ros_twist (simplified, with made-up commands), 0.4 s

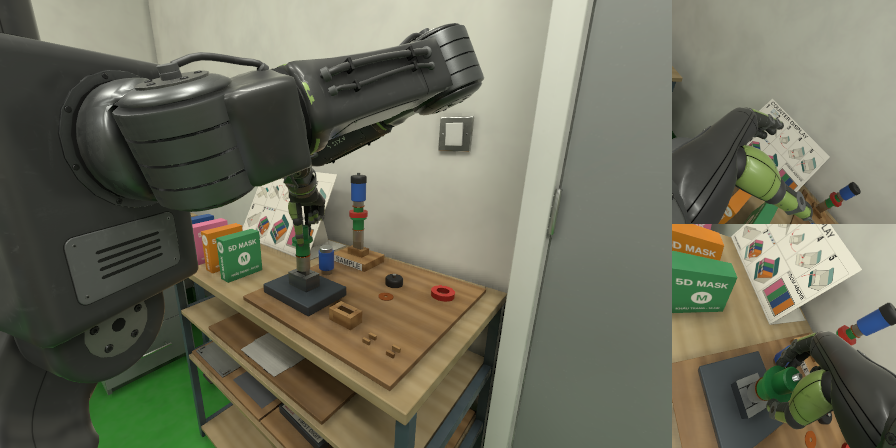R 463 -79 966, 0 0 -100, 94 34 0, 42, tips 14 19 124, 24 75 125, 6 76 125, -10 40 63, -21 39 57. L 429 298 1220, 53 -81 -25, -84 -54 -3, 96, tips 15 12 123, 21 -106 124, 4 -106 125, -13 -107 122, -28 -104 102. Base. Camera -175 -440 1213, 88 38 -29, 39 -92 -1

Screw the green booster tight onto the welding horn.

right_twist: {linear: {x: 0.001, y: 0.002, z: -0.001}, angular: {x: 0.03, y: -0.01, z: -2.04}}
right_gripper: {position: 0.027}
right_thumb: {thumb_x: -0.002, thumb_y: -0.029, thumb_z: 0.015}
right_index: {index_x: 0.002, index_y: 0.014, index_z: 0.005}
right_middle: {middle_x: 0.000, middle_y: 0.012, middle_z: 0.004}
right_ring: {ring_x: 0.000, ring_y: 0.000, ring_z: -0.009}
right_little: {little_x: -0.001, little_y: 0.000, little_z: -0.005}
left_twist: {linear: {x: 0.000, y: 0.001, z: 0.000}, angular: {x: 0.00, y: 0.00, z: 0.00}}
left_gripper: {position: 0.096}
left_thumb: {thumb_x: 0.000, thumb_y: 0.000, thumb_z: 0.000}
left_index: {index_x: 0.000, index_y: 0.000, index_z: 0.000}
left_middle: {middle_x: 0.000, middle_y: 0.000, middle_z: 0.000}
left_ring: {ring_x: 0.000, ring_y: 0.000, ring_z: 0.000}
left_little: {little_x: 0.000, little_y: 0.000, little_z: 0.000}
cmd_vel: {linear: {x: 0.000, y: 0.000}, angular: {z: 0.000}}
